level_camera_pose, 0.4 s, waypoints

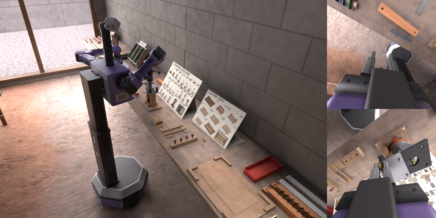R -126 891 1820, 0 100 0, -13 0 99, 13. L -451 878 2166, 0 100 0, 71 0 -71, 34. Base. Camera 1131, 0 52 85, 100 1 0
R468723705500600500487500599013 L387719792500600500571500429034 B500500500

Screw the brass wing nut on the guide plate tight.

R468723705500600500510500599000 L387719791
